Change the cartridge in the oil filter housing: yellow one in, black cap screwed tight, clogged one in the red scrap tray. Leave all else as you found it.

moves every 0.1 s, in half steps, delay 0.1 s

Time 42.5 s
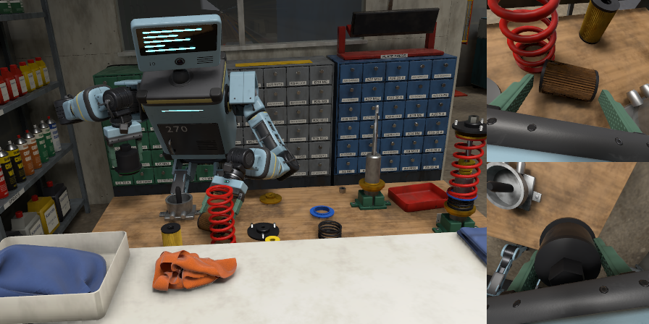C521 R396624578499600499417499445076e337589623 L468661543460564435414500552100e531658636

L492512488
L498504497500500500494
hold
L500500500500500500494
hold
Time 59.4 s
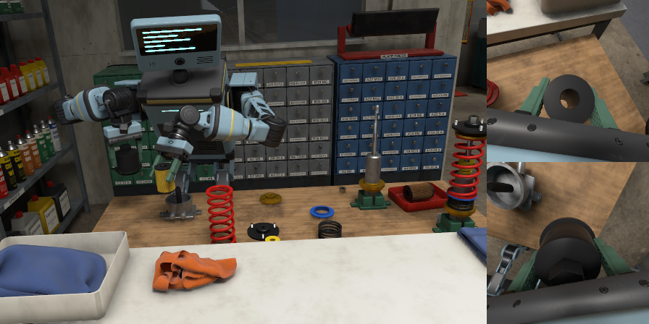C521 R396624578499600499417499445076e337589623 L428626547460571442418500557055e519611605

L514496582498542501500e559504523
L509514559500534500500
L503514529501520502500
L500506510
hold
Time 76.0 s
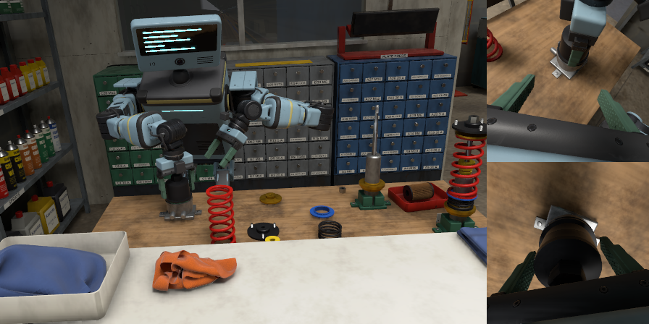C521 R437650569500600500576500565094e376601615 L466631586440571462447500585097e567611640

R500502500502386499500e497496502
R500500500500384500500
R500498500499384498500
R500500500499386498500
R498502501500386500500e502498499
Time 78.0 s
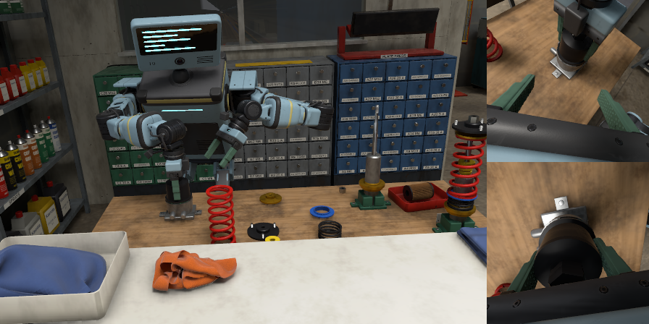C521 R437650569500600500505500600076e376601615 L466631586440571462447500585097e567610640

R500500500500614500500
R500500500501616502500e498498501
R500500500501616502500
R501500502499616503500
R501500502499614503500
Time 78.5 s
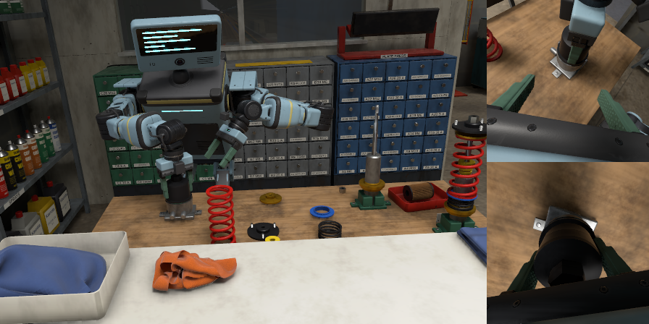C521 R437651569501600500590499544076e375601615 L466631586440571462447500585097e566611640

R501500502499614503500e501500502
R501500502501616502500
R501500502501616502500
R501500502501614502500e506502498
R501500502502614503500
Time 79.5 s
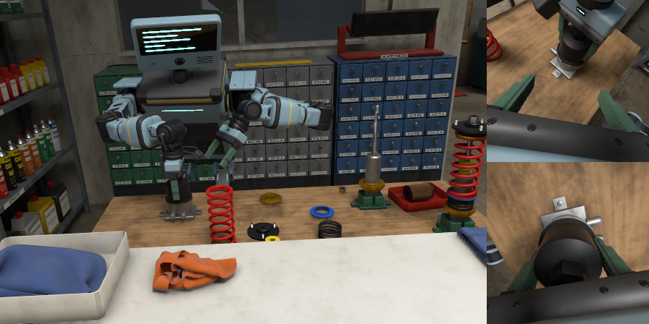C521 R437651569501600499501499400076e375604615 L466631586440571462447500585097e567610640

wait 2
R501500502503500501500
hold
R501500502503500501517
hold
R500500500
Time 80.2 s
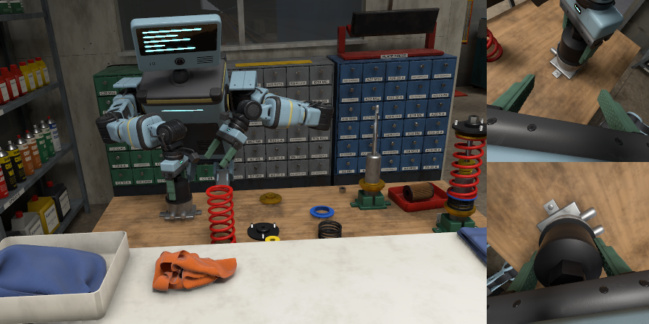C521 R437651569500600498471499404076e375604615 L466631586440571462447500585097e567610640

hold
R500500500500492500500
R500500500500452500500e496490501
R500500500502408499500
R499498498502388499500
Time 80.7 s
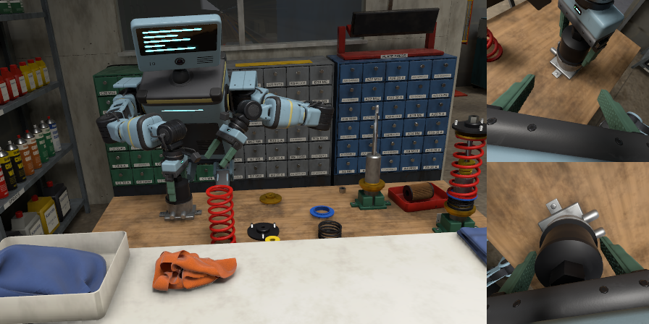C521 R437651569500600499486499401093e375604615 L466631586440571462447500585097e567611640

R500500500500384500500
R500500500499384498500e497494499
R500500500502382499500
R500500500500382500500
R501502502500384500500e500496500
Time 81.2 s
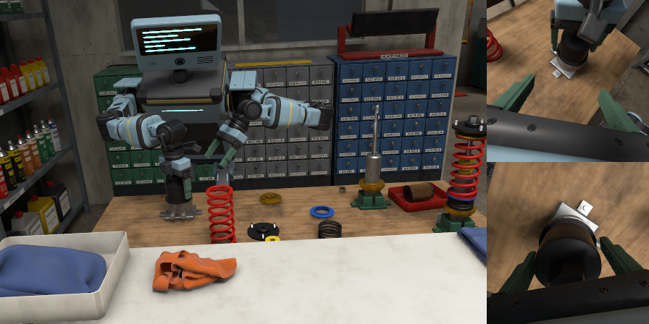C521 R437651569500600500579500439093e375602615 L466631586440571462447500585097e567610640

R500500500502382499500
R500498500502382499500
R500500500500382500500e500496500
R500500500500384500500
R499500498500384500500
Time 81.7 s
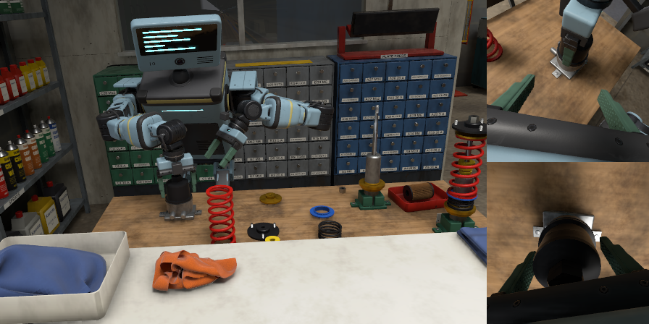C521 R437651569500600500591500542093e376602615 L466631586440571462447500585097e567611640

R500500500502384499500e497494502
R498500501502382499500
R500498500500382500500
R500500500499382498500
R500500500502384499500e498496501
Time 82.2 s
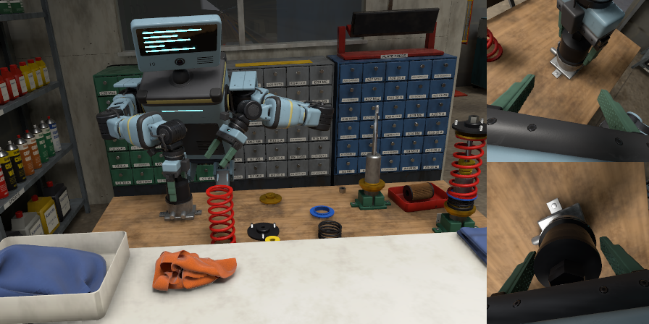C521 R437651569499600500505500600093e376601615 L466631586440571462447500585097e567611640

R499500498502384499500
R502500499500382500500
R500502500499382498500e497496499
R500500500499390498460
R500498500500432500460
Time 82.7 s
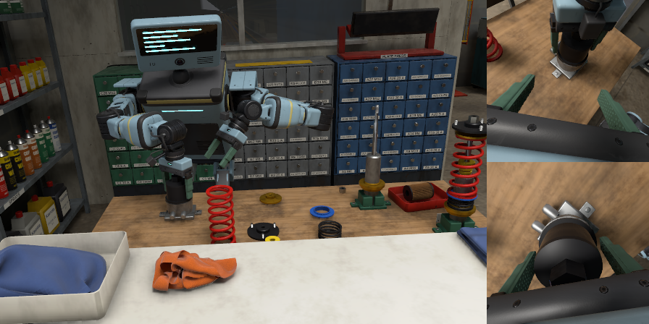C521 R437651569500600500414500552093e376601615 L466631586440571462447500585097e567611640

R501502502500476500460
R500500500500496500460
R500500500500508500490
R500502500500548500490
R500502500500592500490
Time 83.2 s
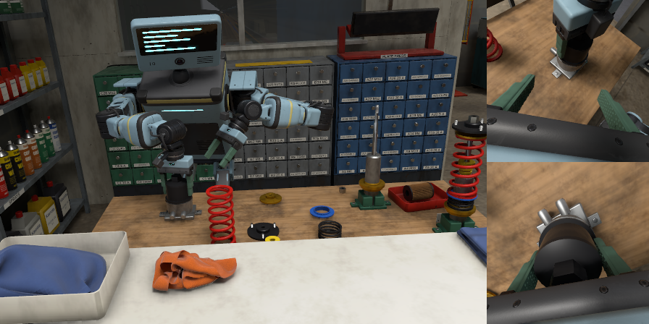C521 R437651569500600499403500525076e375600615 L466631586440571462447500585097e567610640

R500502500500614500500e502498499
R500502500501618502500
R500502500501618502500
R500502500501618502500
R500502500501618502500e504498499
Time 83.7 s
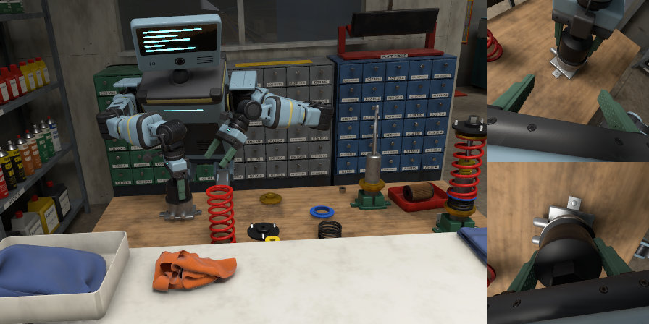C521 R437651569500600500467500594076e375601615 L466631586440571462447500585097e567610640

R500502500501616502500
R500502500501616502500
R500502500501618502500
R501502502501618502500e500498500
R501502502501618502500
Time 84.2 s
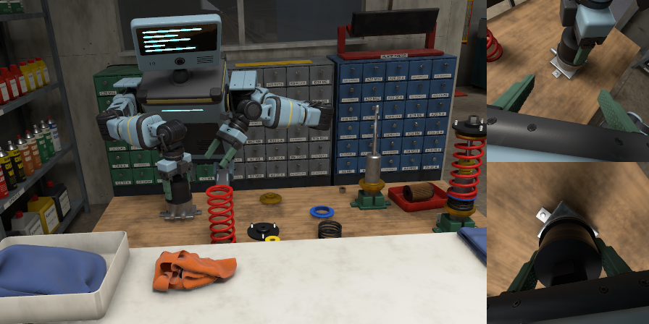C521 R437651569500600500568500573076e375602615 L466631586440571462447500585097e567610640

R500502500501616502500
R500502500501618502500
R500502500501618502500e503502501
R500502500499618503500
R500502500499616503500
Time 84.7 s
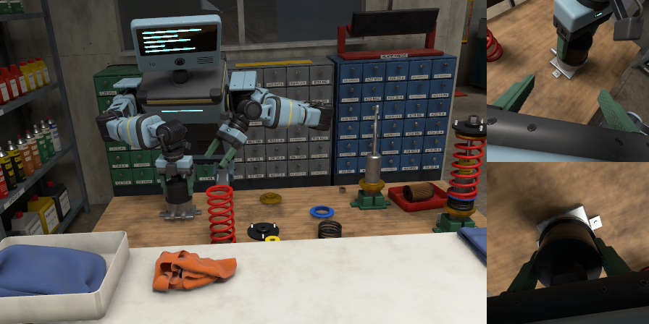C521 R437651569501600500596499474076e375603615 L466631586440571462447500585097e566611640

R500502500501614502500e500500500
R500502500501598502500
R500502500501574502500
R500500500501544502500
R500500500501520502490
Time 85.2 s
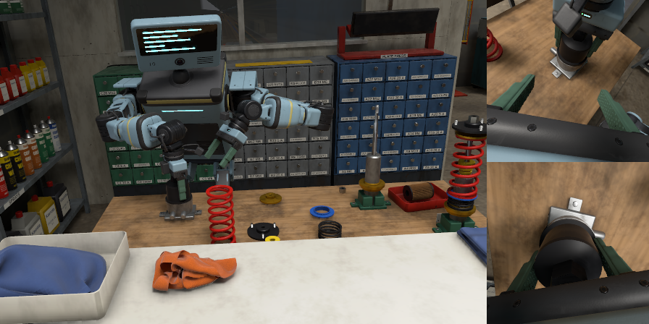C521 R437651569501600500539499408076e375603615 L466631586440571462447500585097e567611640

R497500499500510500490
R497500499500510500490
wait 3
R497500499500510500518
hold
hold
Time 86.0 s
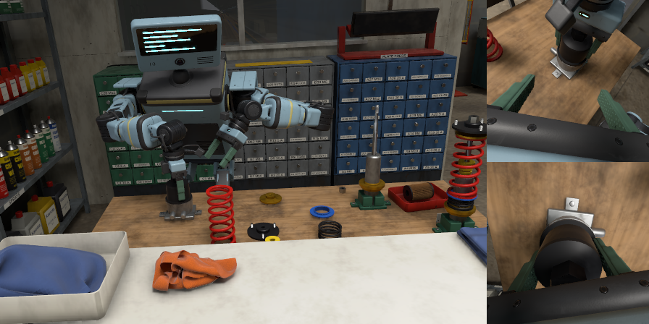C521 R437651569501600500535500406076e375603615 L466631586440571462447500585097e566611640

hold
R502484499
R502452499
R500424500
R500408500
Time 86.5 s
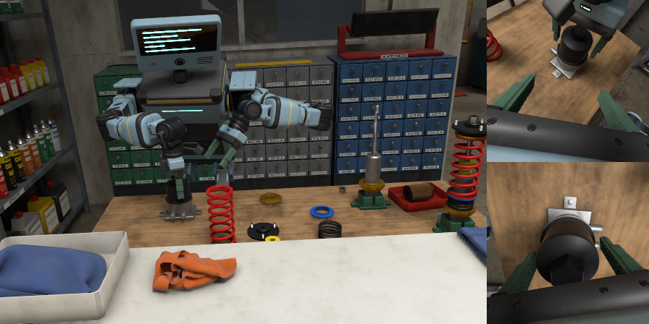C521 R437647569501600500531500405094e375601615 L466631586440571462447500585097e566611640

R495404513500500500510e497444502
R485408534e475446502
R475418548500500500515e456440506
R474436551e450440512 Le500500500
R480460538e465454509
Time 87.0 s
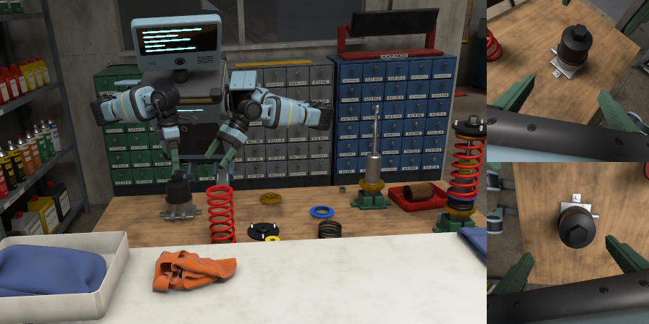C521 R434623575501600499531499405110e371587616 L466631586440571462447500585097e567610640

R491484518e485476506
R498496504e498490501
Re502500499
hold
hold
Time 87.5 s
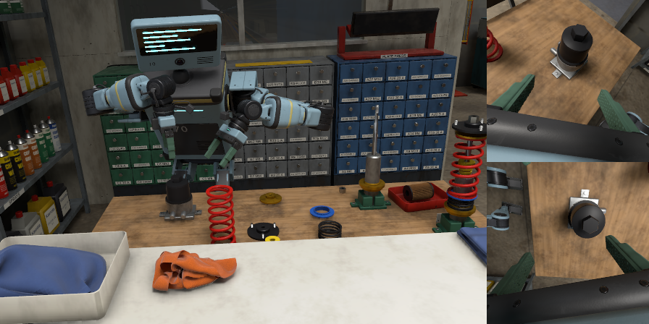C521 R431617580501600500531499405110e366580617 L466631586440571462447500585097e567610640

hold
hold
hold
hold
hold
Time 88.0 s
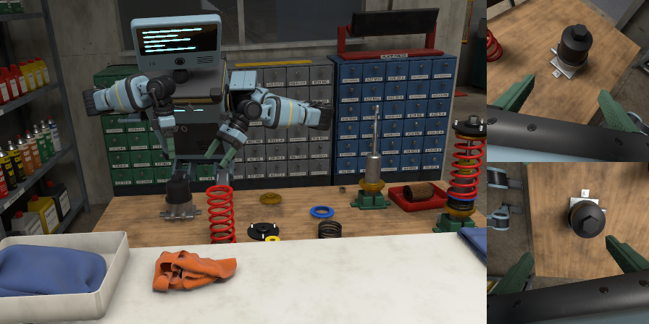C521 R431618580501600500531500405110e366581617 L466631586440571462447500585097e567610640

hold
hold
hold
hold
hold
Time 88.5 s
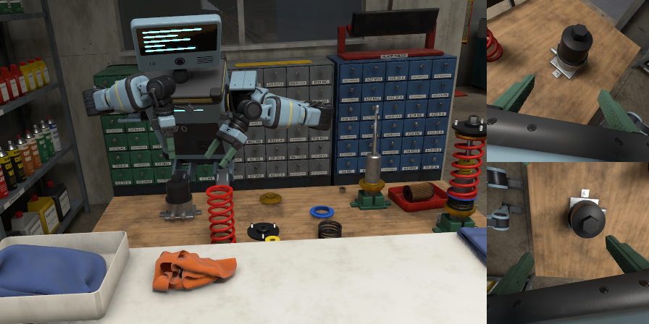C521 R431618580501600500531500405110e366581617 L466631586440571462447500585097e567610640

done
